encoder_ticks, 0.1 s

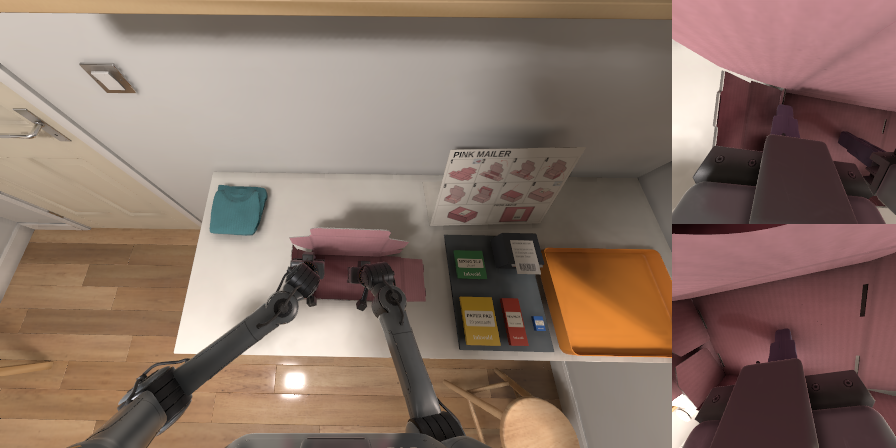R joints -11 -9 -9 85 -6 -63 13, 380 -62 17, 17 25 -95, -1 -97 -26, 0. L joints 4 21 -53 96 15 -64 40, 419 81 85, 46 -2 -89, -4 -100 0, 0. Torso joints 664. Base. Head 0 69. Camera 216 0 932, 36 0 -93, 0 -100 0
1925,1942,1947,3011,1984,1326,2201,0,2092,2282,1449,3141,2219,1316,2497,0,664,0,0,2048,2048,2830

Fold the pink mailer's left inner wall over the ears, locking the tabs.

1926,1950,1940,2986,1995,1348,2200,0,2088,2301,1446,3197,2232,1285,2492,0,663,0,0,2048,2049,2830
